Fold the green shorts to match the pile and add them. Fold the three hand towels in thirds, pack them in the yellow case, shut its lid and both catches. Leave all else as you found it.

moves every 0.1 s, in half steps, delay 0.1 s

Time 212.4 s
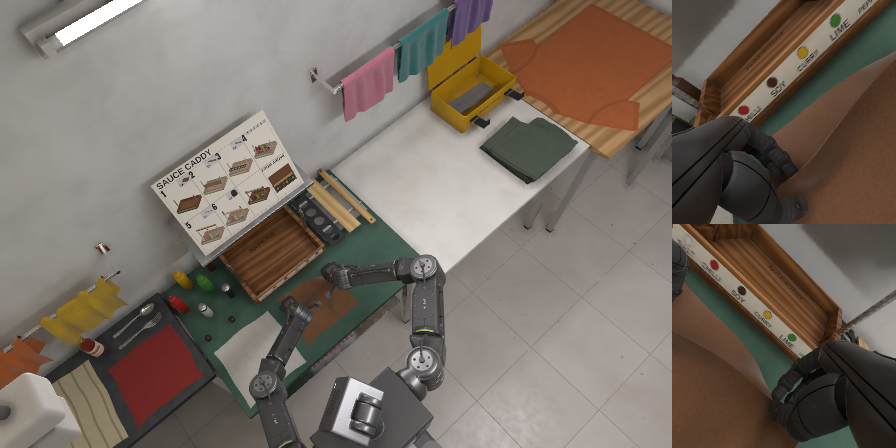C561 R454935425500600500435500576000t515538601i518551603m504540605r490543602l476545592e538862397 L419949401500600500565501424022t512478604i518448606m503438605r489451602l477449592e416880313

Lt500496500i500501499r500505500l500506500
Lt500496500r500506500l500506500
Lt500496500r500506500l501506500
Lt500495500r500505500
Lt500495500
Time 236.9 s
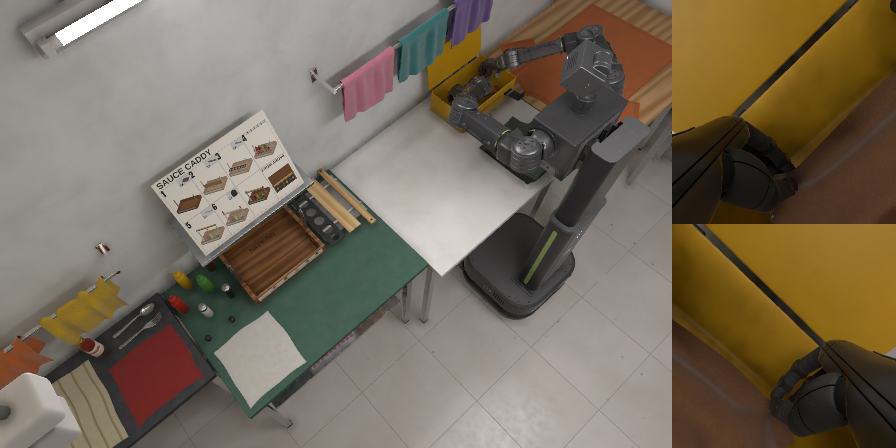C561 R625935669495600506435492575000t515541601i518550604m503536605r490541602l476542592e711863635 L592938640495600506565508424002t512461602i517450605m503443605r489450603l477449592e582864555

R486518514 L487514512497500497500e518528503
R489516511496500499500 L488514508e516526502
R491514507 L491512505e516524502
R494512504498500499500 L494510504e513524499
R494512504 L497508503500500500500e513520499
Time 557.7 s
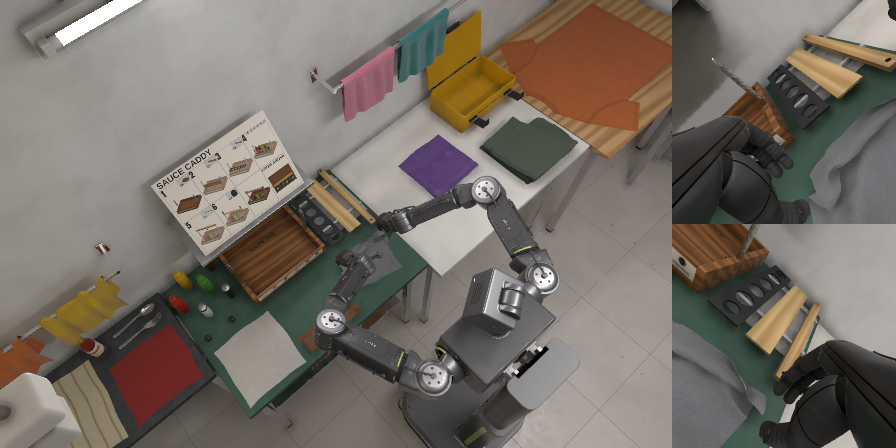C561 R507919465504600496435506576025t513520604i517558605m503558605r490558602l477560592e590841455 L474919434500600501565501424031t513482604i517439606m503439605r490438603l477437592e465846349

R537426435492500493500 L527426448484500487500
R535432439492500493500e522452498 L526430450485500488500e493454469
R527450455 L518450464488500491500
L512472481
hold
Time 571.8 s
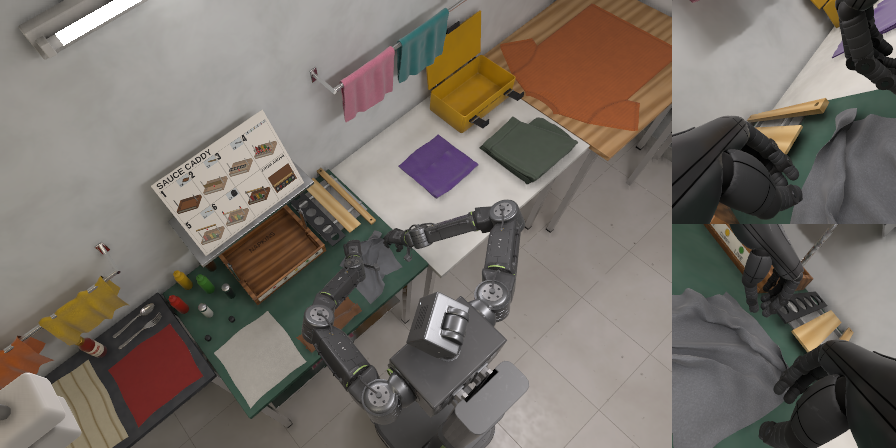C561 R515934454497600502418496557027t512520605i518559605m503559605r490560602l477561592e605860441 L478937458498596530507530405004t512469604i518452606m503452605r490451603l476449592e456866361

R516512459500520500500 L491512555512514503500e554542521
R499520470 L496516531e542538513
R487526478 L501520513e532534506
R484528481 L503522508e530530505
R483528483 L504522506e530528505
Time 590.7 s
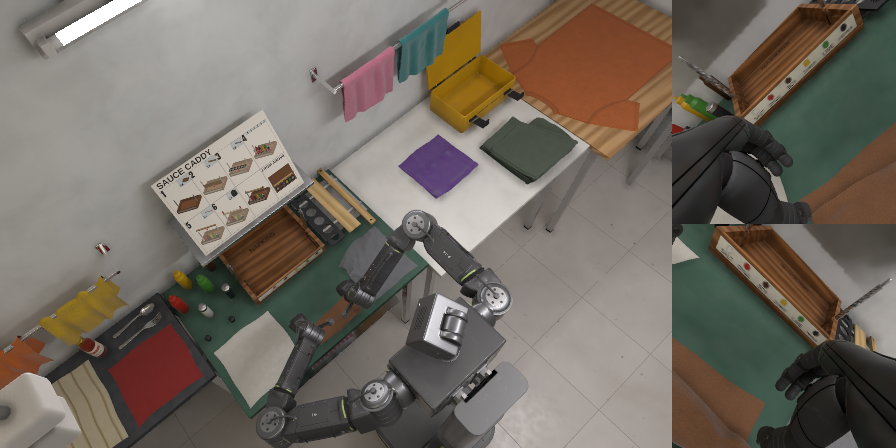C561 R470929402503600497435504576036t513515605i518563605m504563605r490564602l477565592e533848429 L435929375503600497565496424035t513484605i518437606m503437605r490436603l477435592e428869287

R505552483 L511556489
R504542491 L507544494
R503534497 L505534498
R503528499 L503530499
R504528500 L503528499
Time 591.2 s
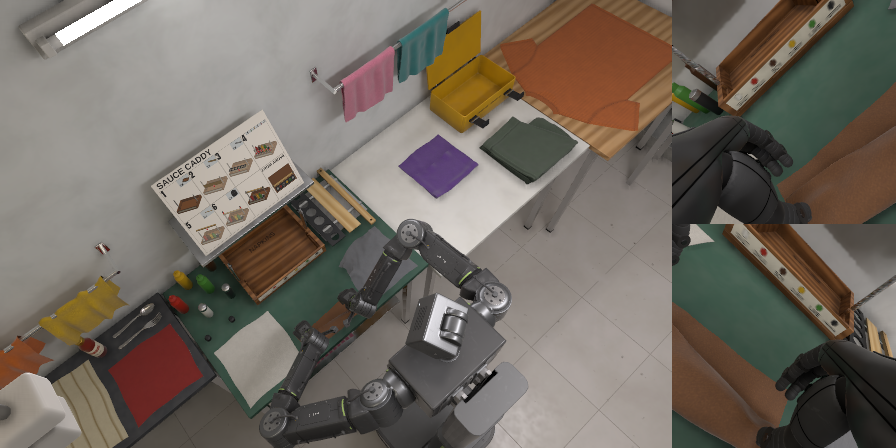C561 R470940399503600497435504576036t513515605i518563605m504563605r490564602l477565592e531854427 L436939374503600497565496424035t513485605i518437606m503437605r490436603l477435592e429873287

R502528501 L503526499
R503524499 L503522499
R503520499 L503520499
R503514499 L502516501
R503514499e504520500 L502514501
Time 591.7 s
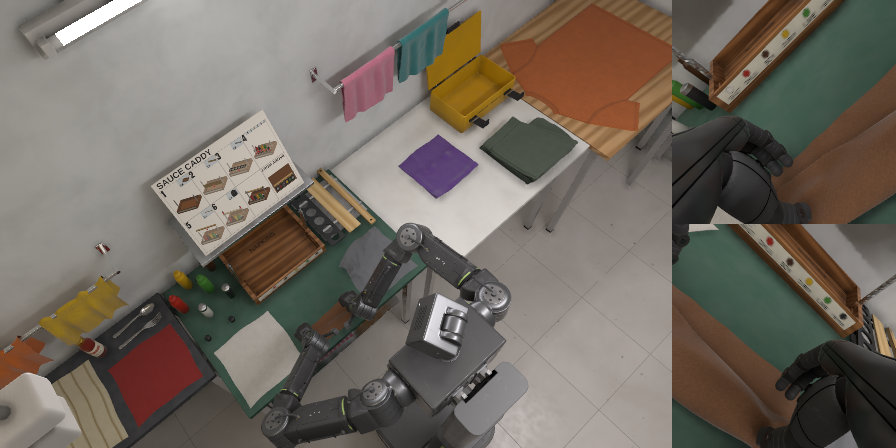C561 R470945399503600497435504576036t513515605i518563605m504563605r490564602l477565592e531858426 L436944373503600497565496424035t513485605i518437606m503437605r490436603l477435592e430875287

R503514499e508526501 L504514501
R502514501e510528502 L504512500
R504510501e506522500 L503508499
L503504499
hold
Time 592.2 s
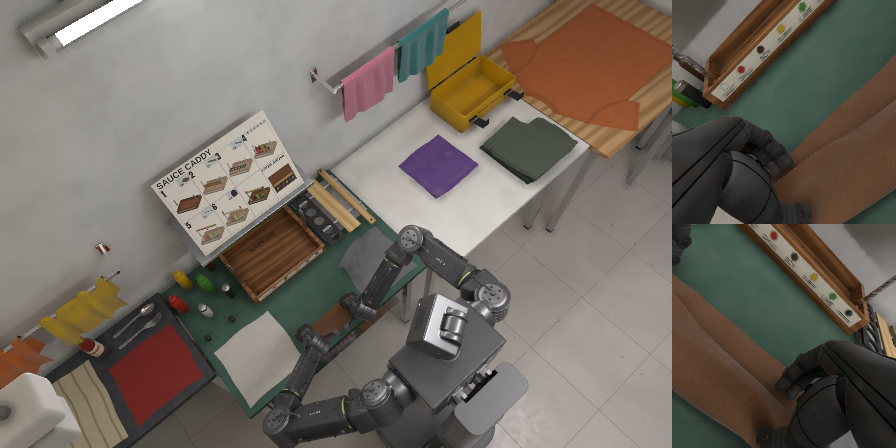C561 R470948399503600497435504576036t513515605i518563605m504563605r490564602l477565592e532862426 L436947374503600497565496424035t513485605i518437606m503437605r490436603l477435592e430876288

hold
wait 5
Rt500506500i500496500m500495500r500494500l500497500 Lt500495500i500506500m500505500r500506500l500503500
hold
Ri500496500m500495500r500494500l500497500 Lt500495500i500506500m500505500r500506499l500503500
Rt500505500i500496500m500495500r500494500l500496500 Lt500496500i500506500m500505500r500506499l500504500
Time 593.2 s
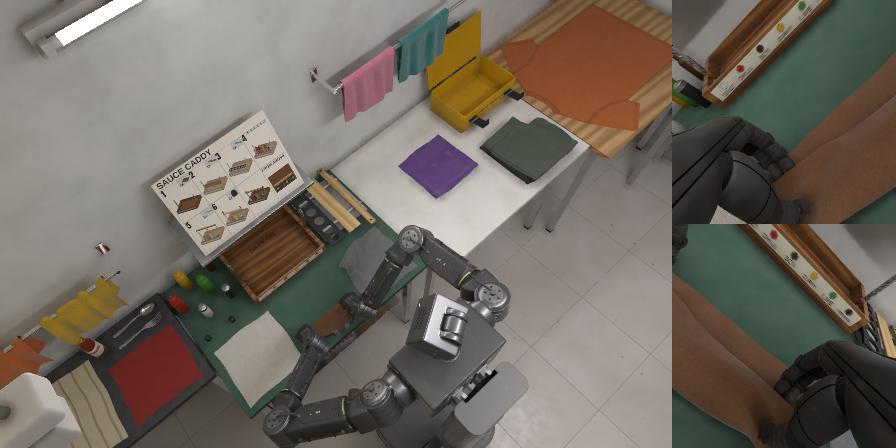C561 R470948399502600497435504576026t513520605i518560605m504558605r490558603l477562592e532863426 L436948374503600497565496424025t513480605i518442606m503442605r490442602l477437592e430876288

Rt500505500i500496500m500495500r500494500l500496500 Lt500496500i500506500m500505500r500506500
Rt500505500i500496500m500495500r500494500l500495500 Lt500496500i500507500m500505500l500504500
Rt500504500i500496500m500495500r500494500l500495500 Lt500496500i500507500m500505500r500505500l500505500
Rt500505500i500496500m500495500r500494500l500494500 Lt500496500i500507500m500505500r500505500l500505500
Rt500505500i500496500m500495500r500494499l500494500 Lt500495500i500507500m500505500r500505500l500506500
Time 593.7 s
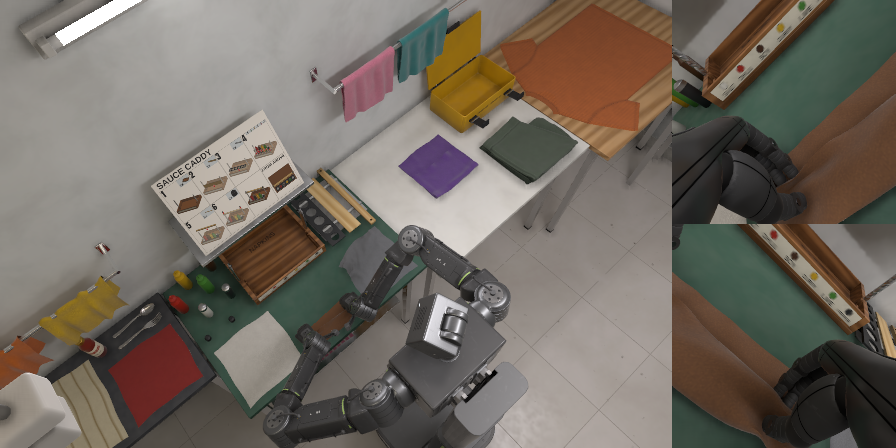C561 R470948399502600497435504576014t513526605i518554605m504551605r489549603l476556592e532863426 L436948374503600497565496424012t513475605i518451606m503449605r490449602l477443592e430876288

Rt500505500i500496500m500494500r500494499l500494500 Lt500495500i500507499m500505500r500505500l500506500
Rt500506499i500496500m500494499r500494500l500494500 Lt500495500i500507498m500505500r500505500l500506500
Rt500506499i500496500m500494499r500495500l501493500 Lt500495500i500506498m500506500r500505500l500506500
R504500501i500495500m500494499r500495500l501493499 Lt500494500m500506500r500505500l500506499
Rt499505500i500495500m500494500l500493499 Lt500493499m500506499r500506500l500506499
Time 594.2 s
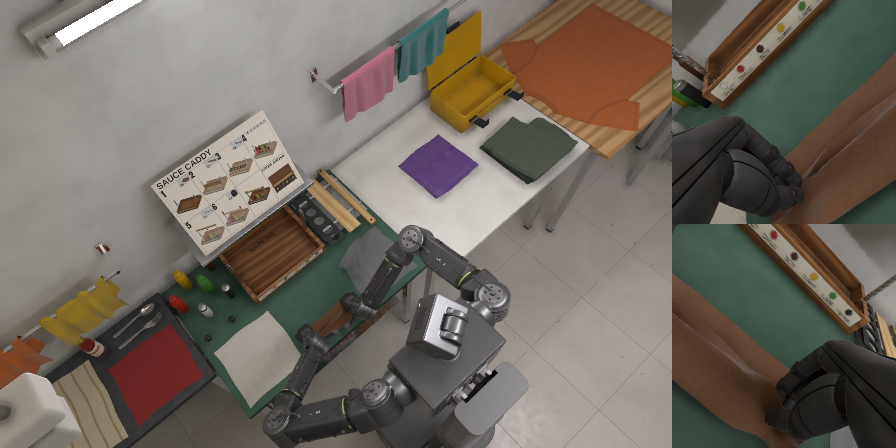C561 R470948399502600497435504576001t514533605i518547605m503544606r489540602l477544592e532863426 L436948374503600497565496424000t513469605i518461605m503457606r490458603l476454592e430876288

Rt499505500i500495500m500494499 Lt500492499m500506499l500506500
Rt499506500i500494500m500494499 Lt500491499
Rt499502499i500493499m500496498 L502500501t500493498i499501500m501504498l501503500
Rt499505499i500495499m501495498 Lt501486495i499505498m501506497
Rt500513496i499494498m501493497 Lt502479493i498509496m501508496
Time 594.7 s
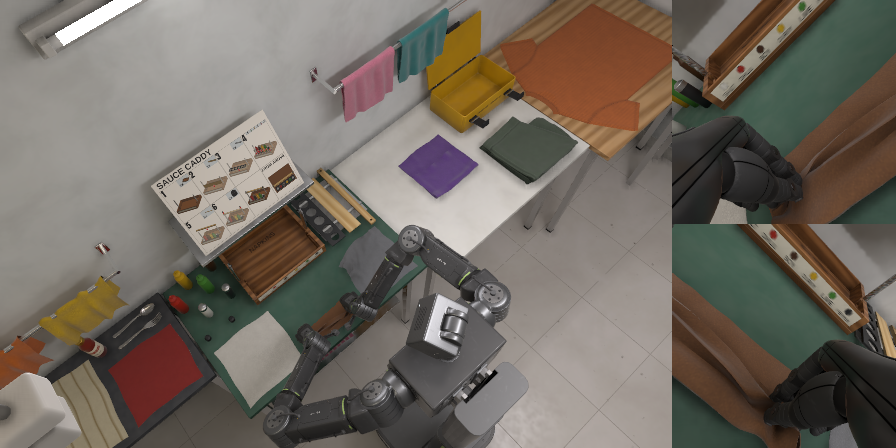C561 R470948400502600497435504576000t514532606i518543606m503543607r489538602l476540591e532863426 L436948374503600497565496424000t513467606i518461604m503458607r490462602l477460592e430876288

Rt500519494i498492497m501492496 Lt502478492i499509496
Rt501522492i498490496m501491495
Rt501522492
hold
hold
hold
hold
hold
hold
hold
L503500499
R503498499
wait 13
R501492503502500501500 L502492501501500503500
R501486503503500503500 L502486501503500503500
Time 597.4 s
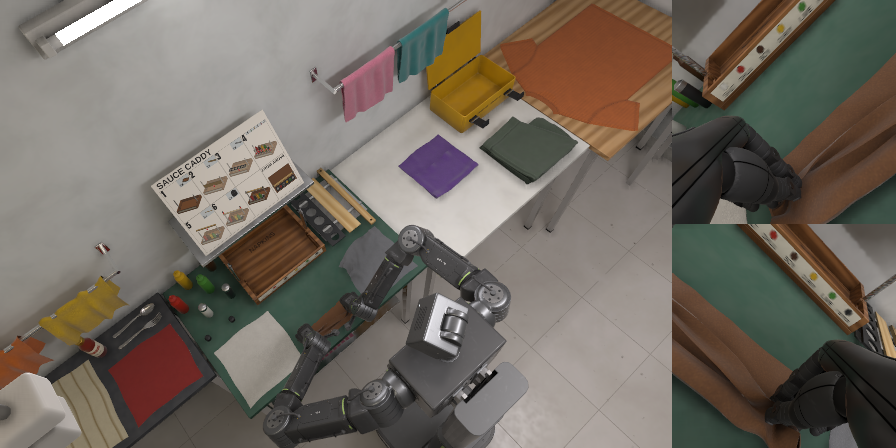C561 R470948399502600497435504576000t513533606i516544606m502543607r489538602l476540591e532863426 L436947374503600497565496424000t511466606i517462604m502459607r490462602l477460592e430876288

R501480503505500504500 L501480503505500504500
R499476502505500504500 L501476503505500504500
R498472506505500504500 L500472504505500504500
R496468509 L498468506505500504500
R497466512503500503500 L497464507
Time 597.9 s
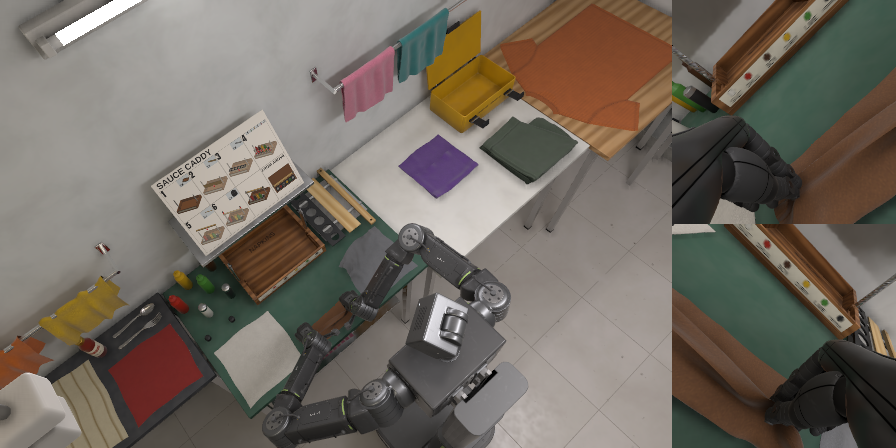C561 R470944400500600500435500576000t513533606i516544606m502543607r489538602l476540591e532861427 L436944374500600500565499424000t511465605i517461604m502458607r490462602l477460592e430875287

R496464511503500503500 L496464509503500503500
R496464511e500474504 L498462510503500503500
R496466511504500501500 L499466508503500503500
R499476508 L500474506
hold
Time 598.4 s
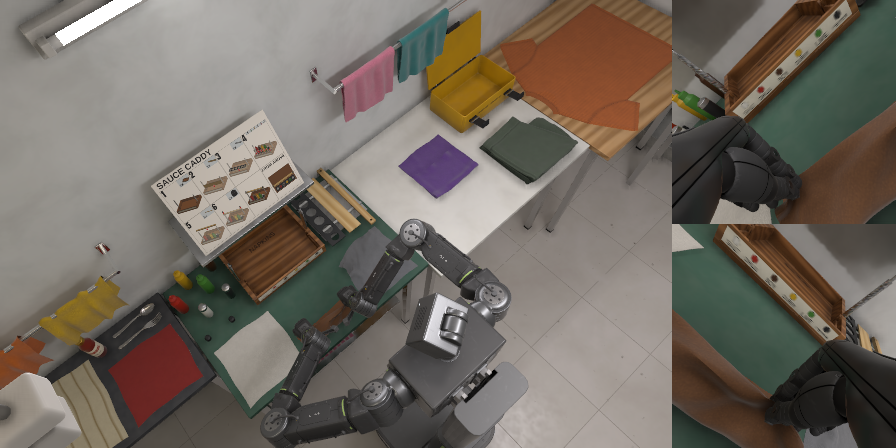C561 R468937403498600502435497576000t513533606i516544606m502543607r489538602l476540591e533856428 L435937376498600502565503424000t511465605i517461604m502458607r490462602l477460592e429873287

hold
hold
hold
R500482506501500503500 L499482504502500501500
R496464511503500503500 L496466509503500503500e492484503
R492452516504500506500 L492452514505500504500
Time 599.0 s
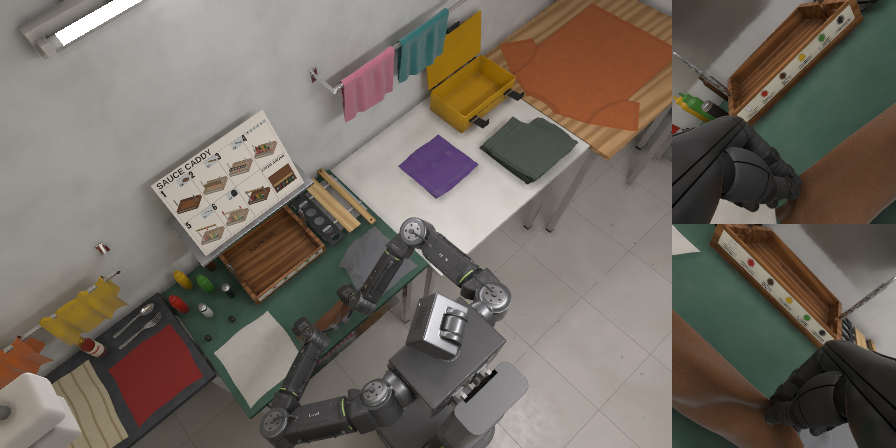C561 R468935403498600503435496576000t513533606i516544606m502543607r489538602l476540591e533854429 L434935377498600503565503424000t510463605i517461604m502460606r490462602l477460592e429872287

R491448518507500505500 L493450517507500505500
R491448518507500505500e502464505 L492448516507500505500
R491448518507500505500 L492448516506500507500t503500500i500497501m501498499r500496500l500497500
R491448518505500504500 L492448516504500506500l500496500
R491448518505500504500 L492448516505500504500
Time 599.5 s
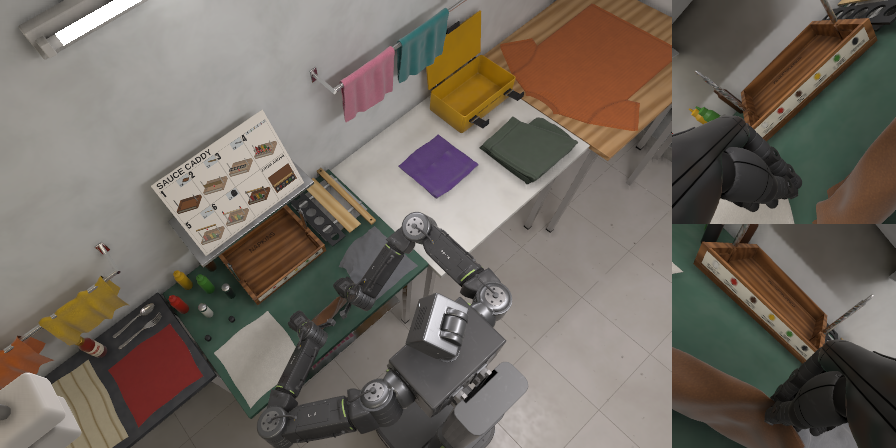C561 R466925407495600507435491576000t513533606i516544606m502543607r489538602l476540591e535848430 L432925380495600507565509424000t510464605i517460605m502460606r490462602l477460592e428869287

R491448518505500504500 L491448518505500504500t502498499
R488448519506500507500 L491448518507500505500
R483454528508500507500 L485454526508500507500t502497499
R474462537508500507500e504480501 L477460536508500507500
R469466546510500508500e499480497 L470466544508500507500
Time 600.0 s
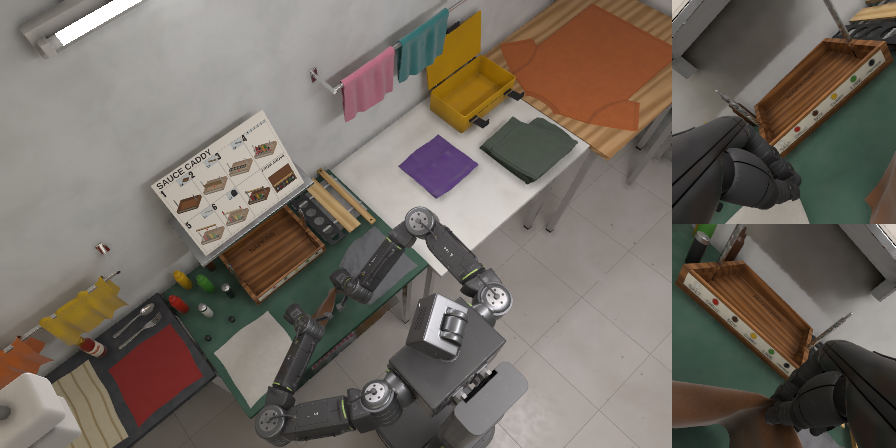C561 R462914412491599511436485575000t513533606i516544606m502543607r489538602l476540591e537841431 L428913385490599511564515425000t511465605i517459605m503458606r490458602l477456592e427866290

R466468549510500508500 L469468546510500508500
R466470547510500508500 L467470545510500508500
R466468547510500508500 L467468545510500508500
R466468547510500508500 L467468545510500508500
R466468549510500508500 L469468546510500508500e497494533
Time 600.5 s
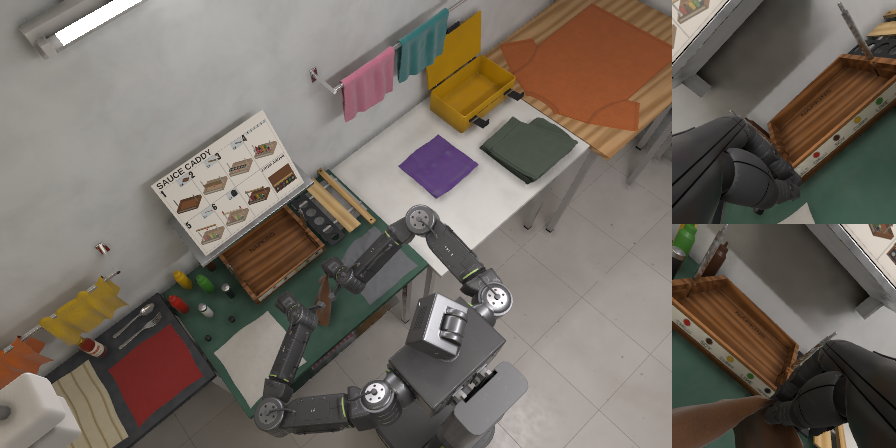C561 R454907422486597518437477574000t513533606i516544606m502543607r489538602l476540591e536839431 L421907394485597517563522426000t511465605i517459605m503458606r490458602l477456592e426866296

R466468549509500510500 L469468546512500509500i501500500e497492533
R469470546509500510500 L470470544510500508500t501497499
R479478532 L479478531508500507500i500499500
R491488518505500504500 Lt501498499i500499500
hold
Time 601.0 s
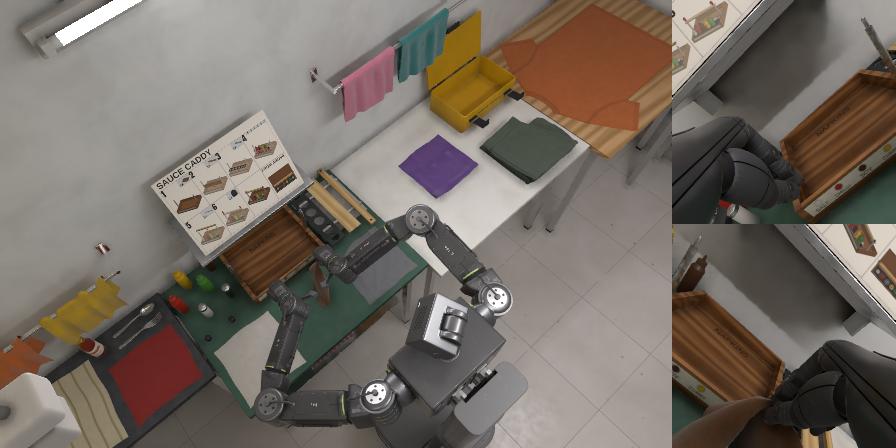C561 R447902431480595523438470573000t513533606i516544606m502543607r489538602l476540591e536838431 L414902403480595523562530427000t511465605i518459605m503458606r490458602l477456592e425864301

Lt502497499
Lt502496499
hold
hold
hold
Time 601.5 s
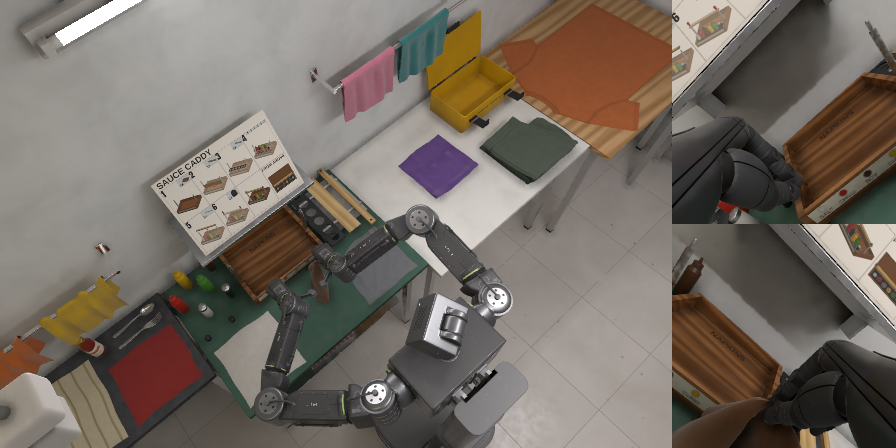C561 R447902432480595524438469572000t513533606i516544606m502543607r489538602l476540591e536838431 L414901403480595524562531428000t511466605i518460605m503458606r490458602l477456592e426864301

hold
Lt501497499
hold
R503498499
hold
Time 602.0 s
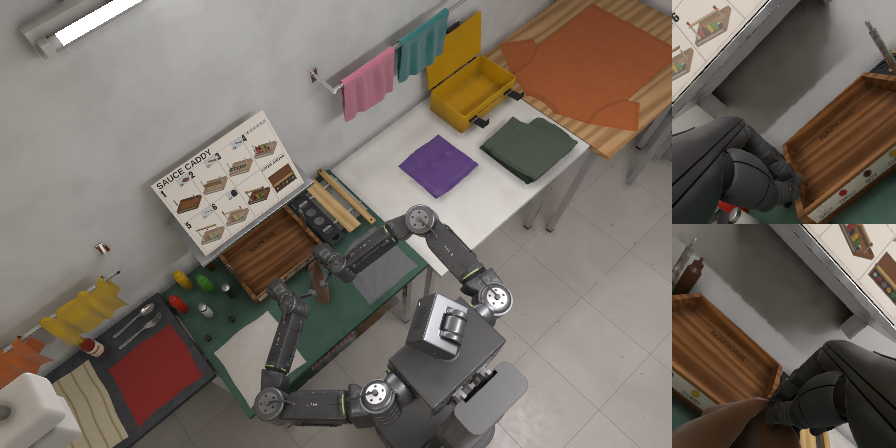C561 R447902432480595524438469572000t513533606i516544606m502543607r489538602l476540591e536838431 L414901403480595524562531428000t510466605i518460605m503458606r490458602l477456592e425864301

hold
hold
hold
hold
hold
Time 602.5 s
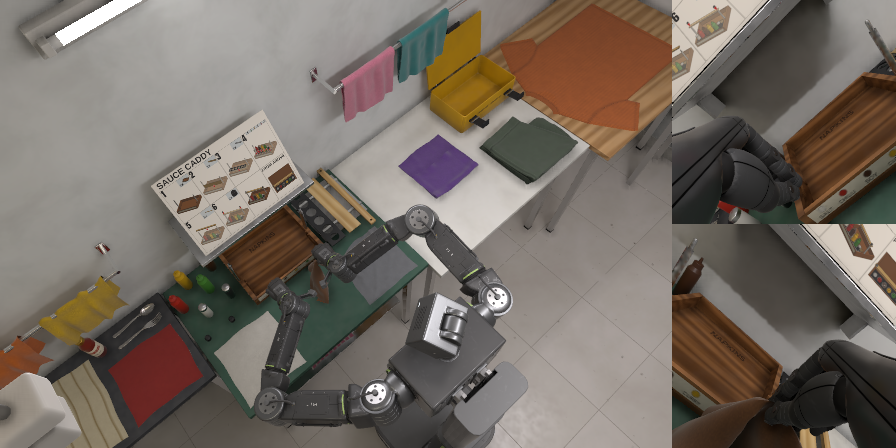C561 R447902432480595524438469572000t513533606i516544606m502543607r489538602l476540591e536838431 L414901403480595524562531428000t510466605i518460605m503458606r490458602l477456592e425864301

hold
hold
hold
hold
hold
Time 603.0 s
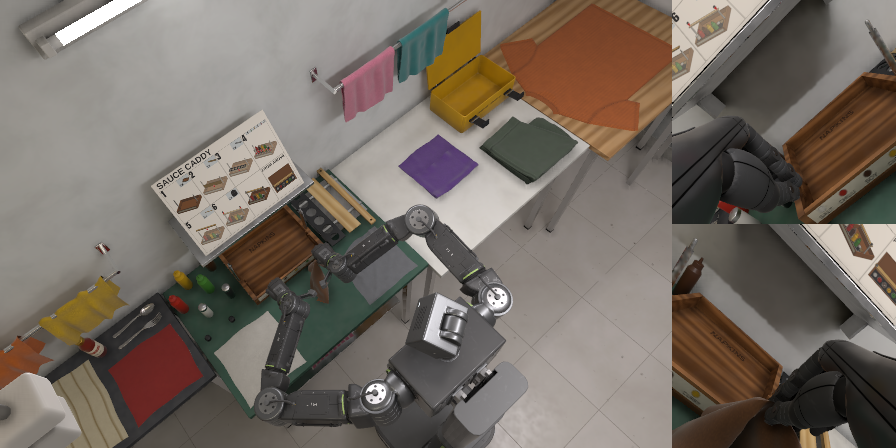C561 R447902432480595524438469572000t513533606i516544606m502543607r489538602l476540591e536838431 L414901403480595524562531428000t511466605i518460605m503458606r490458602l477456592e425864301

hold
hold
hold
Li501498500
hold
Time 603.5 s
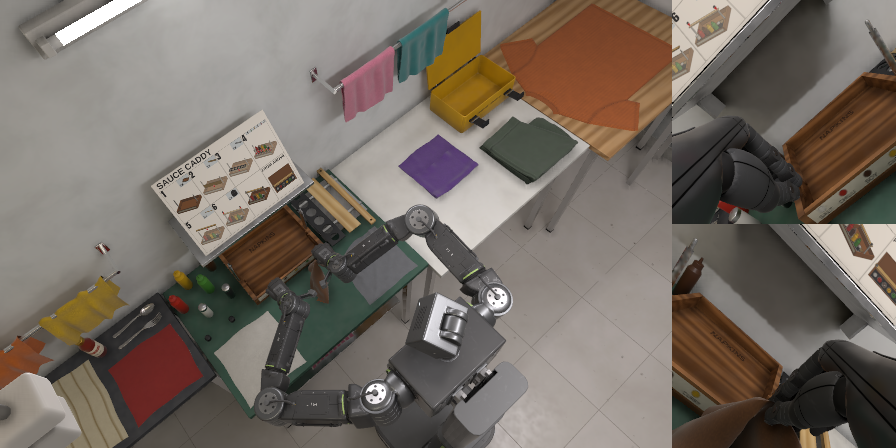C561 R447902432480595524438469572000t513533606i516544606m502543607r489538602l476540591e536838431 L414901403480595524562531428000t511466605i518460605m503458606r490458602l477456592e425864301

hold
Li500497501
hold
hold
Lt501497499i500499500
Lt501496499m500501499
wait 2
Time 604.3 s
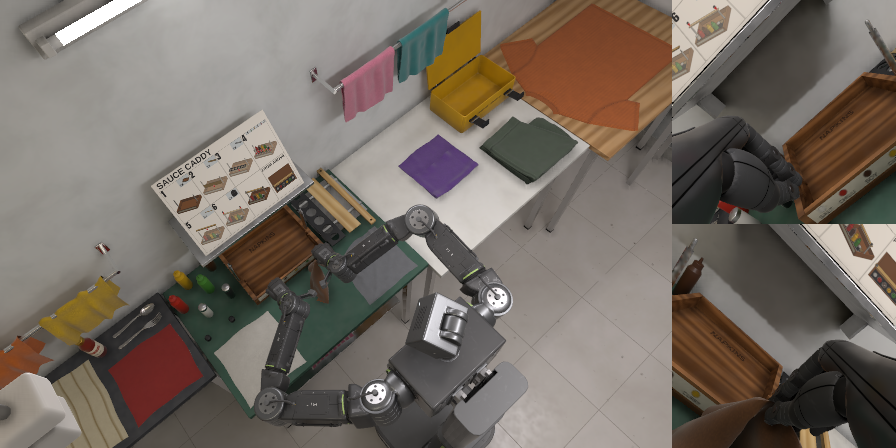C561 R447902432480595524438469572000t513533606i516544606m502543607r489538602l476540591e536838431 L414901403480595524562531428000t511465604i518458605m503458605r490458602l477456592e425864301

Lt501497499
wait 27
Lt501496499
hold
hold
Lt501497499
hold
hold
hold
hold
Lt501496499
hold
hold
Lt501497499
hold
hold
hold
Li500500499
Lt501496499
hold
Lt501497499
hold
hold
hold
hold
hold
hold
hold
hold
hold
Li501498500
hold
Lt501497499
hold
hold
hold
hold
hold
hold
hold
hold
hold
hold
hold
hold
Lt501496499
hold
Li500499500
Lt501497499i500499500
hold
hold
hold
hold
hold
hold
hold
hold
hold
R511484500e507488503 L506498491504500491500t501499499i501496501m500499500r500498500l499498500
R518468498502500501500e513478505 L507498481509500482500t501508501i501489502m500491501r499490501l499493501
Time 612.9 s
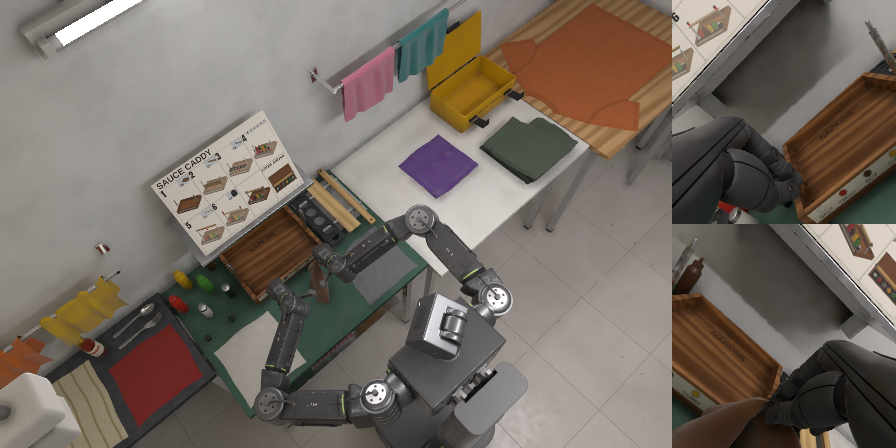C561 R447901432480595524438469572000t513533606i516544606m502543607r489538602l476540591e536838431 L414901403481595524562531428000t511465604i519460605m503458605r490458602l477456592e425864300

R524454499503500503500e519468507 L508498473512502475500t501518501i502480502m499482502r499480501l499484501
R527450498505500504500e524468510 L508498469515502474500t501520500i501479501m501482500r500485500l500482500
R527450498e521466506 L508496469515502474500t500513499i500484499m501488499r501492499
R527452498503500503500 L507500471513502473500t500506499i498492498r501494499l501493499
R526452500503500503500 L507500471513502473500
